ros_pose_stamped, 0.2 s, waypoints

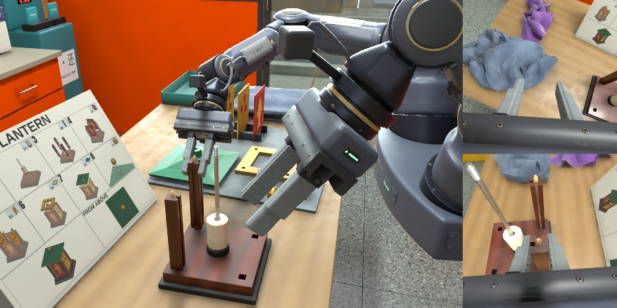R 551 105 175, 10 78 -61, 99 -13 0, 21. L 412 464 336, 63 12 -77, 18 -98 0, 44. Base. Camera 396 840 582, 10 -89 -45, -99 -11 -1
right_pose: {position: {x: 0.5512, y: 0.1046, z: 0.1754}, orientation: {x: -0.675, y: -0.593, z: -0.331, w: 0.290}}
right_gripper: {position: 0.0214}
left_pose: {position: {x: 0.4119, y: 0.4639, z: 0.3355}, orientation: {x: -0.936, y: -0.084, z: -0.340, w: 0.032}}
left_gripper: {position: 0.0443}
base: {forward: 0.0000, left: 0.0000, turn_left: 0.000}

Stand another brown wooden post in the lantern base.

right_pose: {position: {x: 0.5513, y: 0.1044, z: 0.1678}, orientation: {x: -0.675, y: -0.593, z: -0.332, w: 0.289}}
right_gripper: {position: 0.0104}
left_pose: {position: {x: 0.4119, y: 0.4638, z: 0.3356}, orientation: {x: -0.936, y: -0.084, z: -0.340, w: 0.032}}
